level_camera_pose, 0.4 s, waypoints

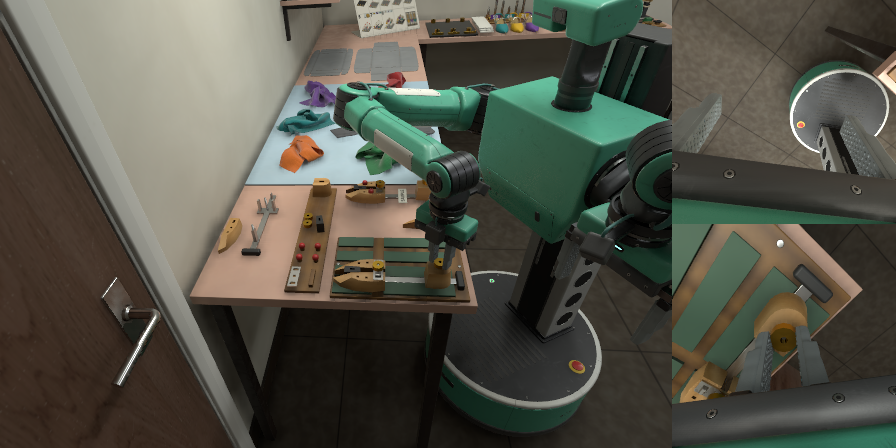R 179 590 593, 0 100 0, 70 0 -71, 22. L 325 433 345, 0 100 0, -37 0 93, 110. Base. Camera 1492, -4 63 78, 100 7 0
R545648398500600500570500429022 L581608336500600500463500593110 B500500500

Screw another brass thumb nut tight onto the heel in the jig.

R545648398500600501481501402000
